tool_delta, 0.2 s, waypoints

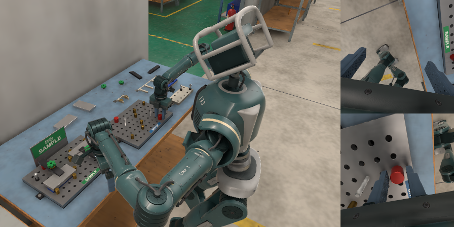R -12 899 1181, 1 100 0, 86 0 -51, 33. L -187 746 629, 0 100 0, -46 0 89, 110. Base. Camera 941, 3 60 80, 100 -5 0

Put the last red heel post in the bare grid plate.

R502500483500500500505 L500500500500500500500 B500500500
